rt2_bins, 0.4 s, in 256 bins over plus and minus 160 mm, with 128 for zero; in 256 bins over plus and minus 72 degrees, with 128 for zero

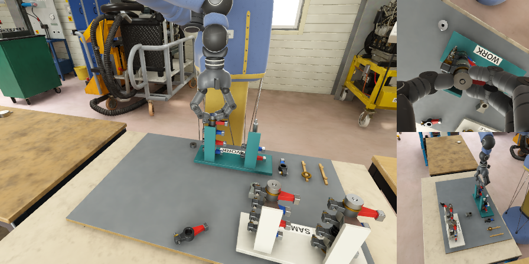R 679 -159 191, 0 0 -100, -14 99 0, 17, tips 0 -24 159, 15 17 160, -15 15 160. Base. Camera 1342 -215 525, -86 0 -51, 1 100 -1

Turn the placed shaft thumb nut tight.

0 128 127 128 127 128 88 251 128 128 128 128 128 128 128 128 128 128 128 128
